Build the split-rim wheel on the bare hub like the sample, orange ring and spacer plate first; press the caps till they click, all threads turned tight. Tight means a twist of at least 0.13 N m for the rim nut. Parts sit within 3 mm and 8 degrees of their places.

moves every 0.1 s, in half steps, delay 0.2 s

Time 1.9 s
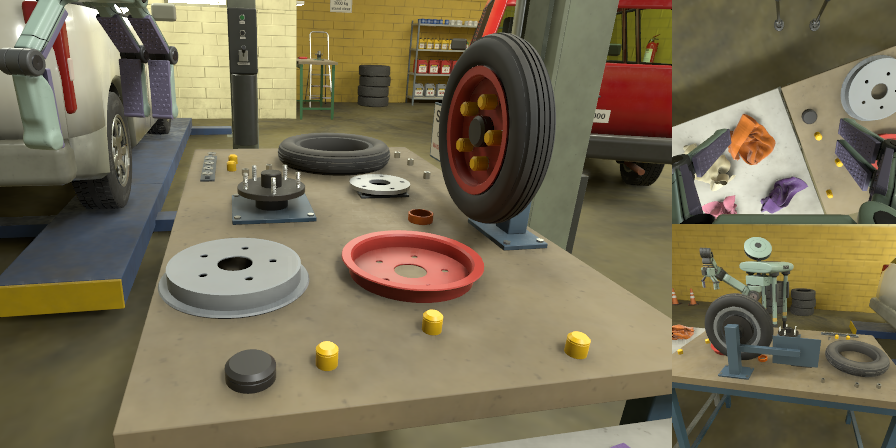C521 R457515337500600500514500599120e384496304

hold
B500501500
B500504500
B499508500
B499512500
B499516500
B499520501
B499524501
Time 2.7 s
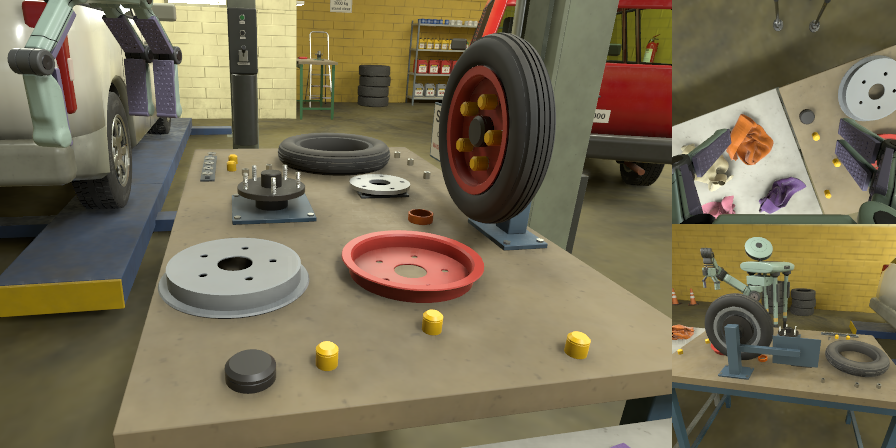C521 R457515340500600500514500599120e385496307

B498527501
B498530500
B498532500
B498535500
B497538501
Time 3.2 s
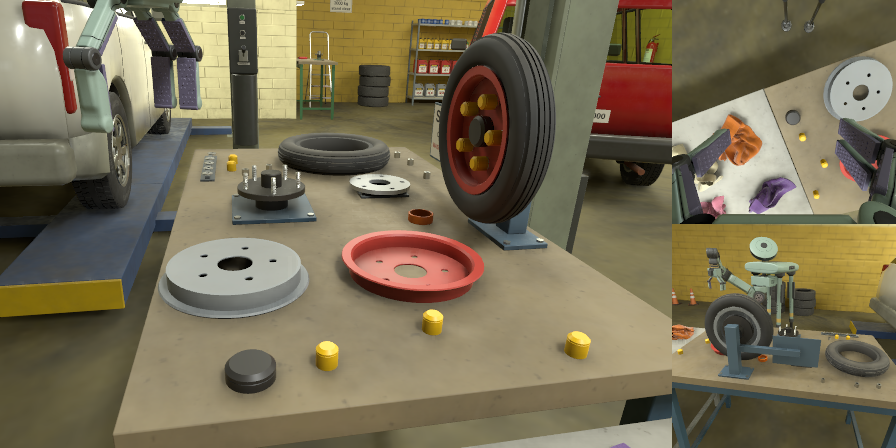C521 R459515354500600500514500599120e386496321

B497539501
B497541501
B497542501
B497543501
B498544501
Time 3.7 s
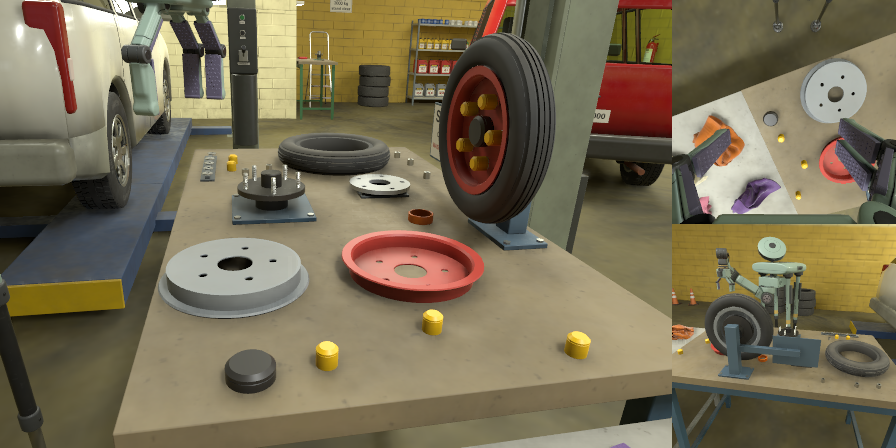C521 R460515375500600500514500599120e388496342

B498543501
B497543500
B497543500
B497542501
B497541501
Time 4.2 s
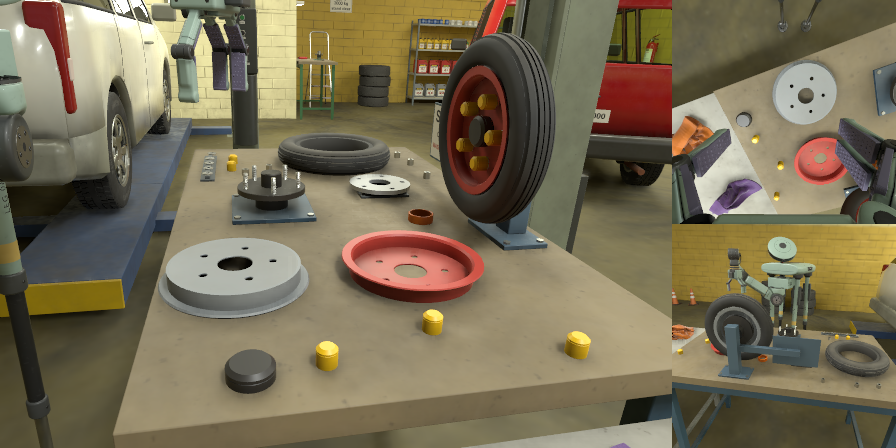C521 R462515399500600500513500599120e390496366

B497539501
B498537501
B498535501
B498533500
B498530500
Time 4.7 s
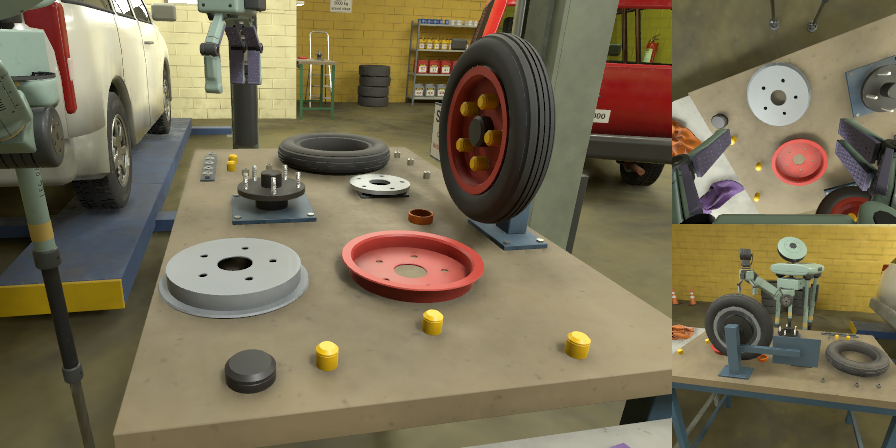C521 R464515424500600500513500599120e392496392

B498527500
B498523501
B499519501
B499515500
B499512500
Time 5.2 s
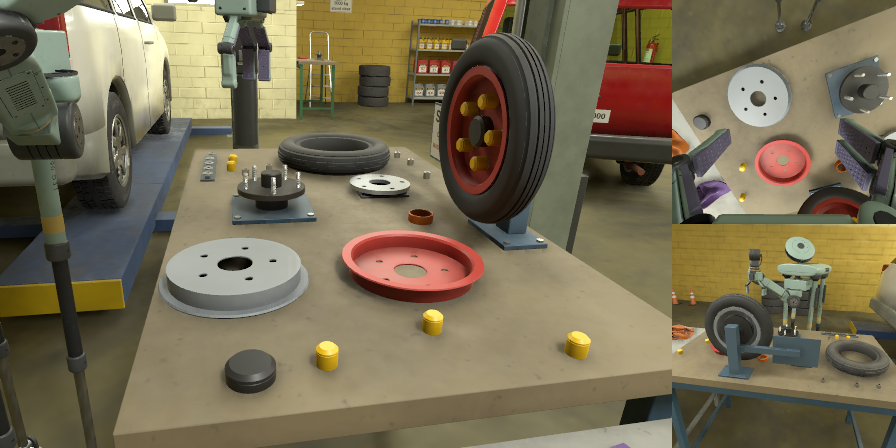C521 R465515438500600500513500599120e392496404

B500508500
B500504500
hold
hold
hold
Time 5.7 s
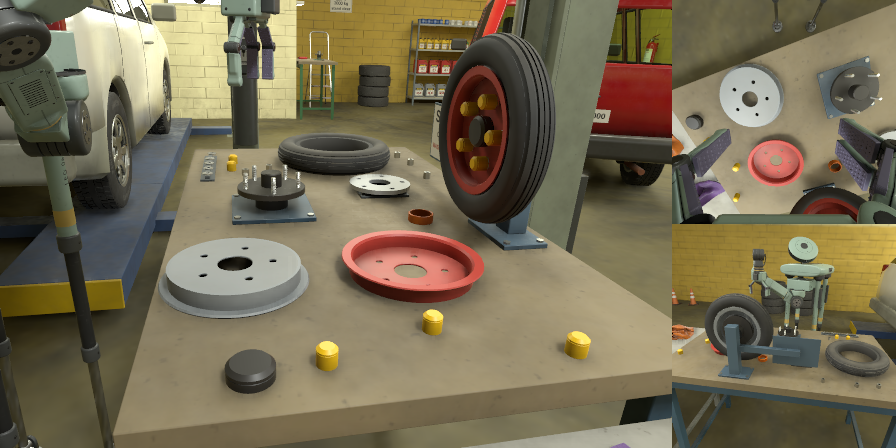C521 R465515444500600500513500599120e393496410

hold
R522514511499498498460
R544528523500496494460
R562542537500494494460
R574550542500494494460
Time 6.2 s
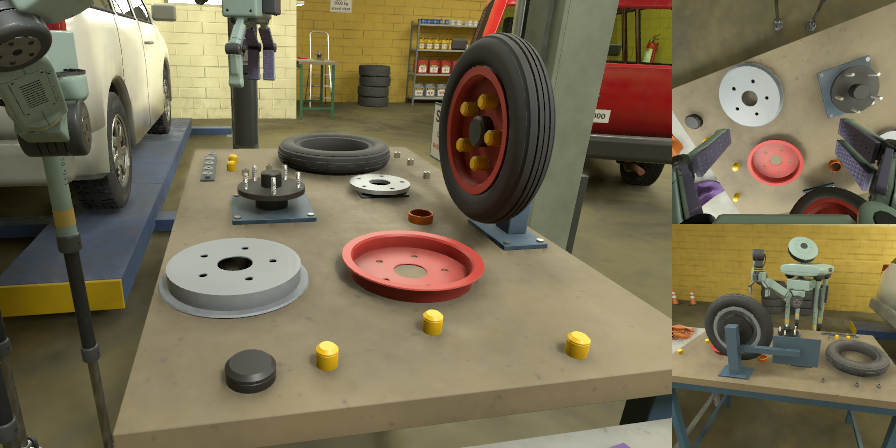C521 R467516445501600500512500599120e394496410

R580554545500494494462
R580552545500496492500
R583554546500496492500
R581554546502494491500
R578552545502494491500
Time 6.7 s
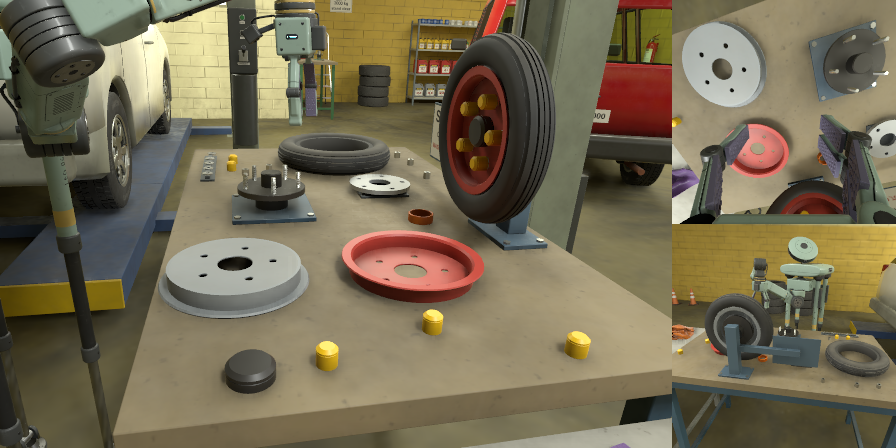C521 R486529456506600500507499600082e409502415

R580552545500496492500
R582554544500496492500
R583554546500494492500
R582554544499494490500
R583554546499494490500
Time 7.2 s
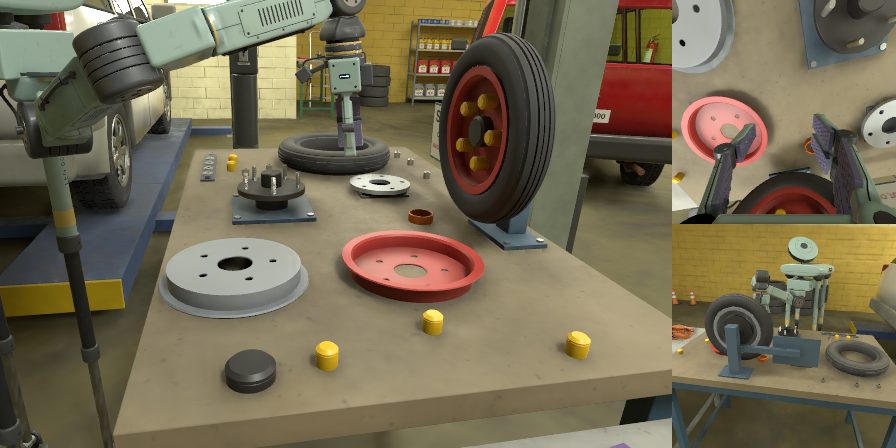C521 R508543468512599501503499600070e426509425

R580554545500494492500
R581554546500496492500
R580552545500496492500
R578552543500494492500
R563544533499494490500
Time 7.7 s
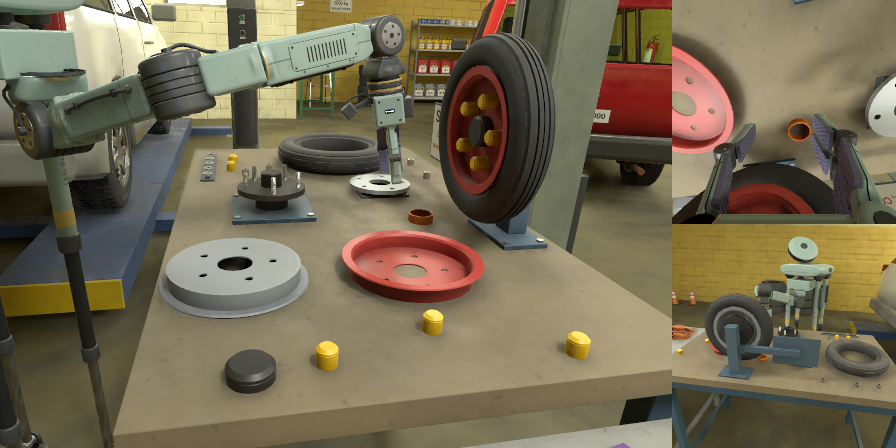C521 R530558481518598501497499600070e440517440

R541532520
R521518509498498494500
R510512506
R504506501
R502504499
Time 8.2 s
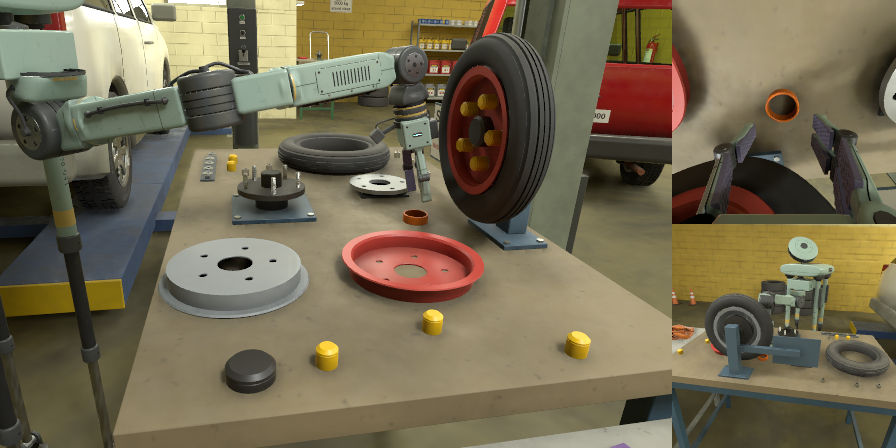C521 R545569489524597501493500600070e448524453

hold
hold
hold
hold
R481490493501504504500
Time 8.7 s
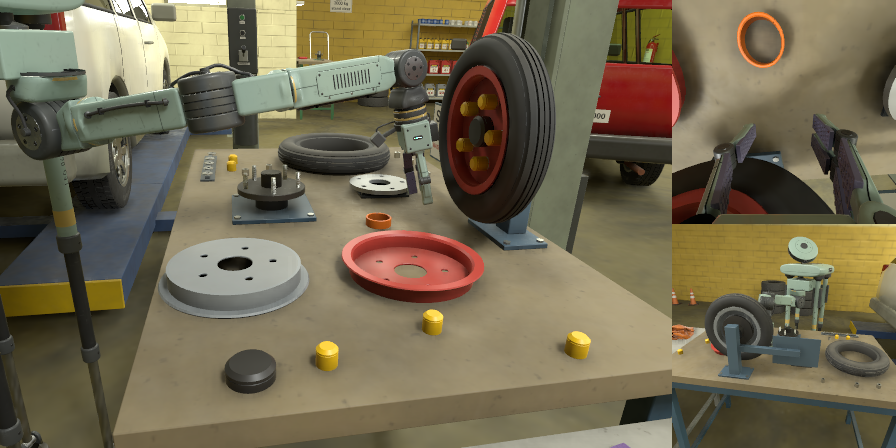C521 R545570489524597501493500600070e448524453

R461480486502508508500
R449484481501510512500
R445498480503514518500
R445508480501516520500
R445510480500516523500
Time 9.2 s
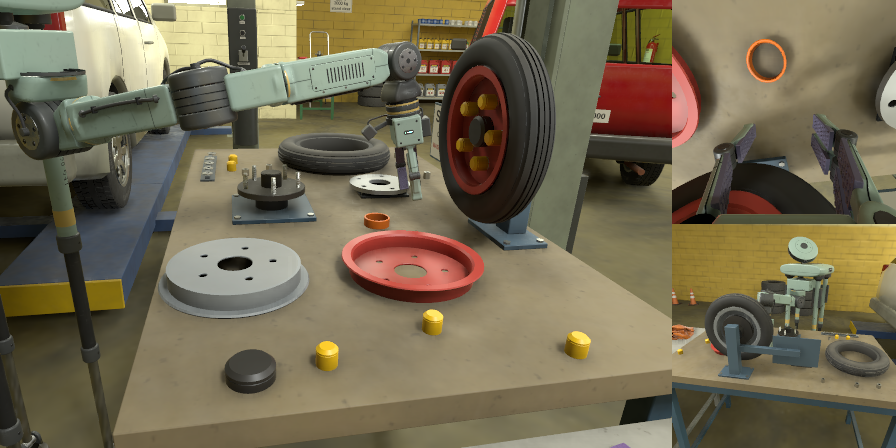C521 R536567486518598501499499600070e445522446

R450510483499516521500
R457512485500514516500
R470512489501508512500
R486508495
R494506500
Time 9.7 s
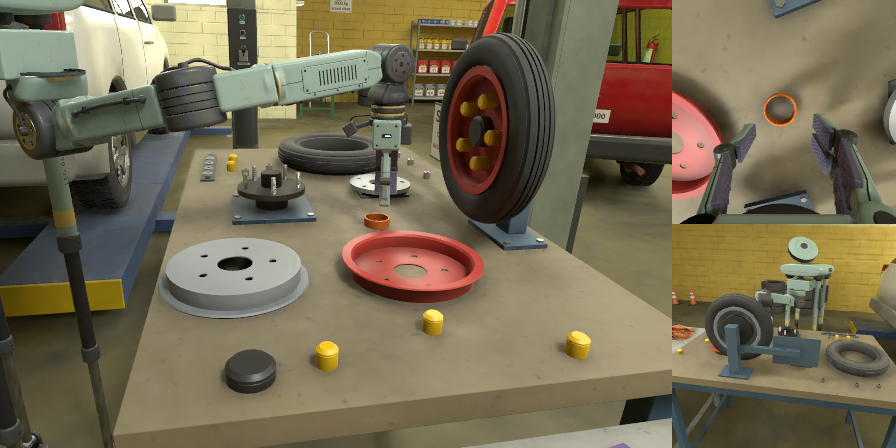C521 R524569481502600500513500599070e443522441

R498504501
hold
hold
R500500500
hold
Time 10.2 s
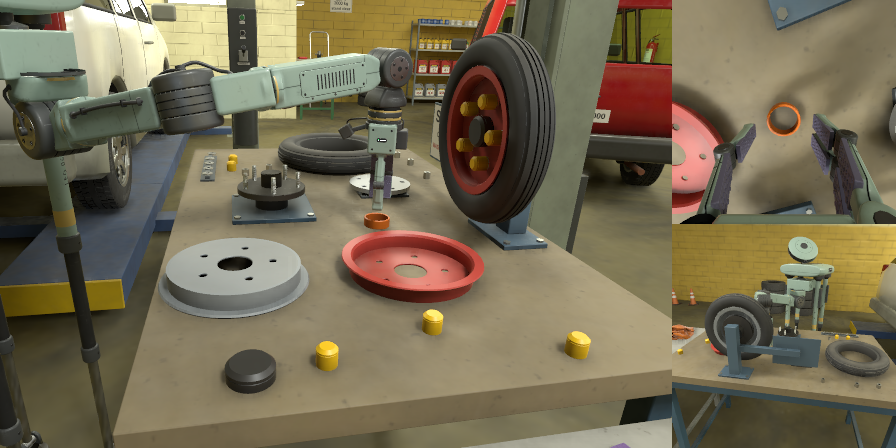C521 R522571480500600500514500599070e442523440

hold
R500522500499502498500
R498542501
R499538498498500501500
R500526500
R500520500500500500500
R500520500
